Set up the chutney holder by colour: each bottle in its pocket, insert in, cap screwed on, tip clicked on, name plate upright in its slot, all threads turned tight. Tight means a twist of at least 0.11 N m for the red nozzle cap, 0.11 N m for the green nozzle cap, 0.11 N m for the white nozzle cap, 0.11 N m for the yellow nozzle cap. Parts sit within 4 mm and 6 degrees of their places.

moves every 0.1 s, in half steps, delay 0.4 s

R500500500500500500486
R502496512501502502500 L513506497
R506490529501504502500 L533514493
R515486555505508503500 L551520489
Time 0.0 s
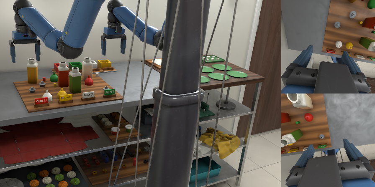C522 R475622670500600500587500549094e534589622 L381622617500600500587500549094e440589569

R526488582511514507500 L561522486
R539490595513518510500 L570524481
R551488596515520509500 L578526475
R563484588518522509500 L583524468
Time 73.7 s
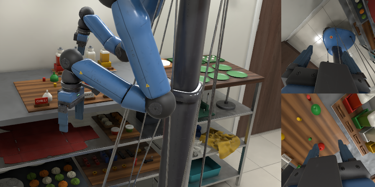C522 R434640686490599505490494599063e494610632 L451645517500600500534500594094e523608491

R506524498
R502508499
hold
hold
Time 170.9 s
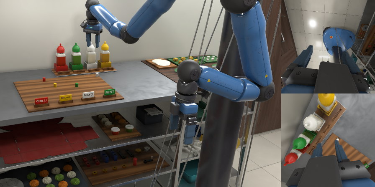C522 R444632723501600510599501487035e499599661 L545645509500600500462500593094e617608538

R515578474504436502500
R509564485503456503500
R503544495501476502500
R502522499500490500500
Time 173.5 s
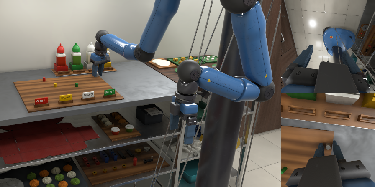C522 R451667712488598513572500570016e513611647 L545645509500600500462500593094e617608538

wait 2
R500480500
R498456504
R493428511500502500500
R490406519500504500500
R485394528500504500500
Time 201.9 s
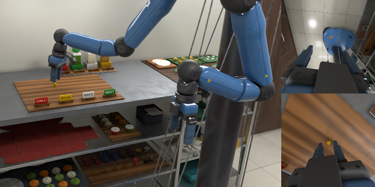C522 R403660661483599505528500596034e489603636 L545645508500600500462500593094e617608538

R500514500
R500506500
hold
hold
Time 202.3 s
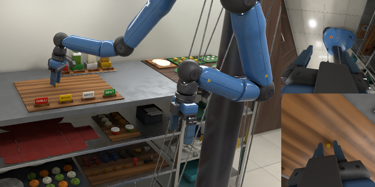C522 R403666661484599505528500596034e489602636 L545645509500600500462500593094e617608538

R500500500500500500466
hold
hold
hold
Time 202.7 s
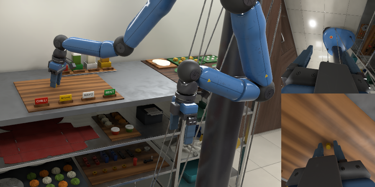C522 R403667661484599505528500596034e489602636 L545645509500600500462500593094e617608538

hold
hold
hold
hold
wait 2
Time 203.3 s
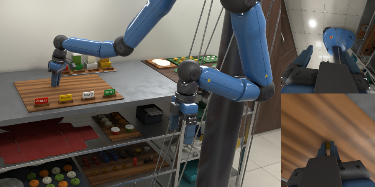C522 R403667661484599505528500596014e489602636 L545645509500600500462500593094e617608538

R501480502
R504456505500502500500
R512432521500506500500
R523418541500512500500
R537420560500516500500
R545428577500516500500
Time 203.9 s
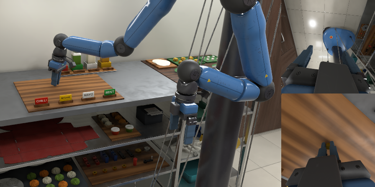C522 R403662662483598505529500596014e489603636 L545645509500600500462500593094e617608538

R550438589499518498500
R551444593499522498500
R552448594502524499500
R552450594502524499500
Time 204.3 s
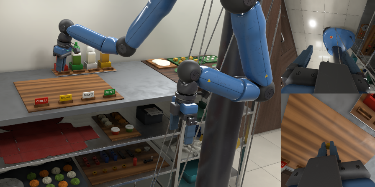C522 R410645674483598507538500592014e492603640 L545645508500600500462500593094e617608538

R552452594500524500500
R553452596500524500500
R555454598502524499500
R555456598502524499500
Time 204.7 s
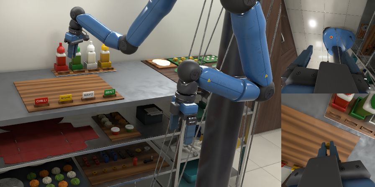C522 R421633695485598509554500584014e494602649 L545645509500600500462500593094e617608538

R553460596500524500500
R553462596500522500500
R556464599502520499500
R557470601502520499500
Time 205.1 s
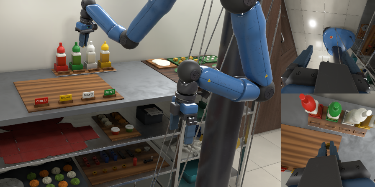C522 R433623716487598512568500573014e495597660 L545645509500600500462500593094e617608538

R559482599500518500500
R558494595500516500500
R547516578500514500500
R533536556502510499500
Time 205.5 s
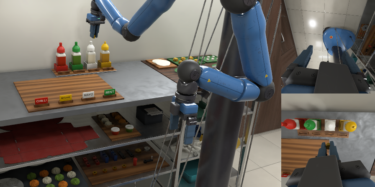C522 R445616738490599514579500561014e497590673 L545645509500600500462500593094e617608538

R517542527
R504538507
R499524498501500502500
hold
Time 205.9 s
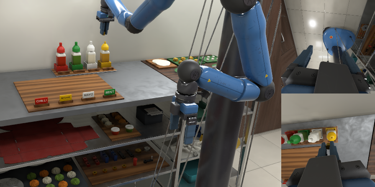C522 R456619756491599514585500552014e501584682 L545645509500600500462500593094e617608538

hold
hold
R502504499
R500510497
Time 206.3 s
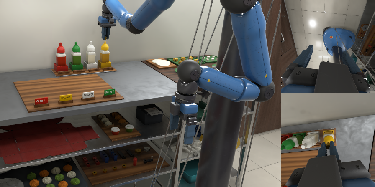C522 R456624757491598515585500552014e502585681 L545645508500600500462500593094e617608538

R500514497
R499514498
R500512500
R500510500500502500500
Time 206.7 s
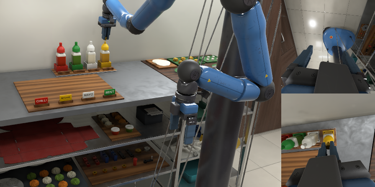C522 R457625757491598515585500552014e502586681 L545645509500600500462500593094e617608538

hold
hold
hold
R500516500
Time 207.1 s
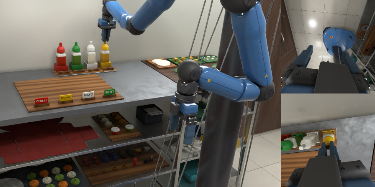C522 R456628756491598515586500551014e502586681 L545645508500600500462500593094e617608538

R502526499
R502530499
R502534499
R500536500
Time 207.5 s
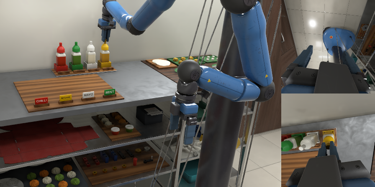C522 R456628756491598515586500551014e502586681 L545645508500600500462500593094e617608538

R500534500
R502532499
hold
hold
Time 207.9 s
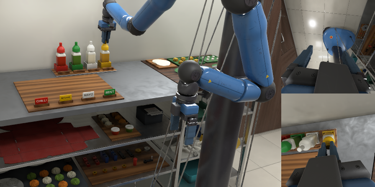C522 R456630756490598516586500551014e502587680 L546645508500600500462500593094e617607538

R500520500
R500508500
R500500500
R502492499
hold
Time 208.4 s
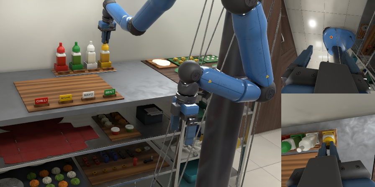C522 R456630756490598516586500551014e502587680 L546645508500600500462500593094e617608538

R502492499
hold
hold
hold
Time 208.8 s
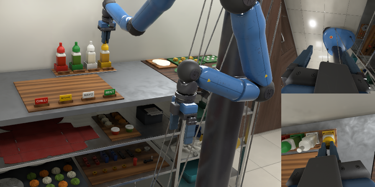C522 R456630757491598515586500551014e502587680 L545645509500600500462500593094e617608538

R500502500
R500506500499500498516
hold
hold
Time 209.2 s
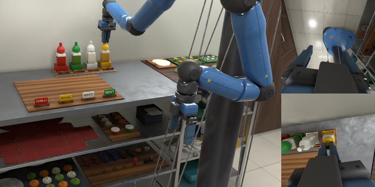C522 R457629756491598515586500551014e502587680 L545645509500600500462500593094e617608538

hold
hold
hold
R500498500
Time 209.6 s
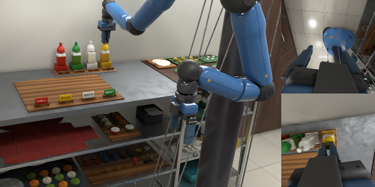C522 R456630757491599515586500551015e502587681 L545645509500600500462500593094e617608538

R500480500
R499460496501500502500
R495446481
R491446461503500500500
R484462430505500503500
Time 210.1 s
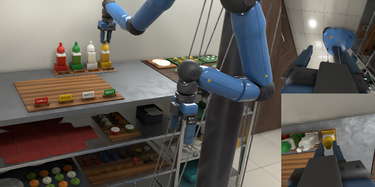C522 R457630756492599514586500551030e502586681 L545645509500600500462500593094e617608538

R479482403507500505500
R481498389507502505500
R484508383507502505540
R488516382507502505540
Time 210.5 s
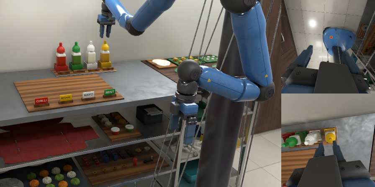C522 R455619750490598517586500551030e502590676 L545645509500600500462500593094e617608538

R494518383507502505540
R500520383508502506538
R503522384508500506500
R508522384505500506500
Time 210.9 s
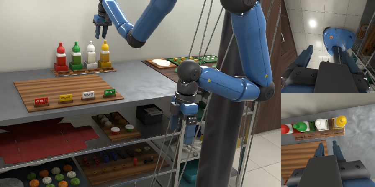C522 R451618726486597522586500551030e505603658 L545645508500600500462500593094e617608538

R511522385504502505500
R517522385505502503500
R522522386505502503500
R529524388503502503500
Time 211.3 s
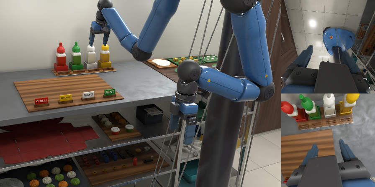C522 R451623700482594528587501550070e515613640 L545645509500600500462500593094e617608538

R533528390501502502500
R540530392503502500500
R547536396503500500500
R552546405503500500500
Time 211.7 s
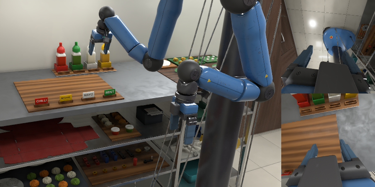C522 R456627675480592533587502549072e530617625 L545645508500600500462500593094e617608538

R555556416
R547570438502500499500
R535578461502500499500
R518568480
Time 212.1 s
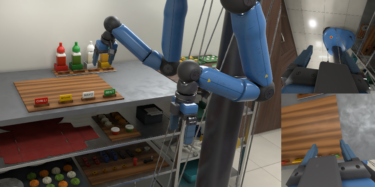C522 R465634652479591535588501548072e550617620 L545645508500600500462500593094e617608538

R506548495
R500524500
R500508500500500500500
hold
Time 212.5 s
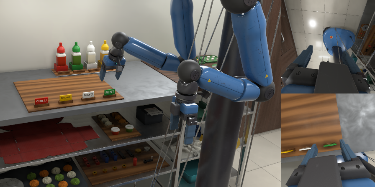C522 R474649640480591537588500547072e564614624 L545645508500600500462500593094e617608538

hold
R500512500
R500524500
R500532500
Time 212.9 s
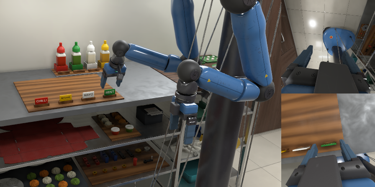C522 R474654640480591537588500547072e565613624 L545645509500600500462500593094e617608538

R500532500
R500526500
R500518500500500500480
R500508500
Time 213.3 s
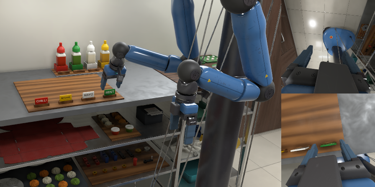C522 R474658640480591537588500547072e565613624 L545645509500600500462500593094e617608538

R500502500
hold
hold
hold
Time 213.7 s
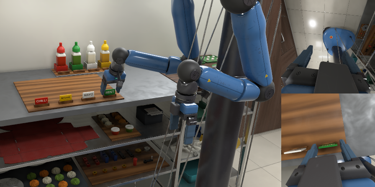C522 R475663640480591537588500547072e566613624 L545645509500600500462500593094e617608538

R500498500
R500486500
R497470503500500500496
R488452510
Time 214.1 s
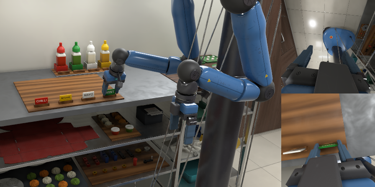C522 R474663640480591537588500547056e566613624 L545645509500600500462500593094e617608538

R472438523
R453436544500502500500
R437440565
R431450580
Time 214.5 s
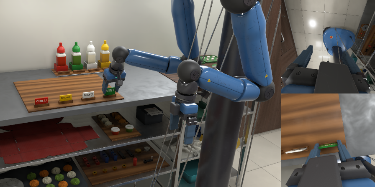C522 R474658640480591537588500547056e564614623 L545645509500600500462500593094e617608538

R433460589
R438468595
R442474600
R443482601
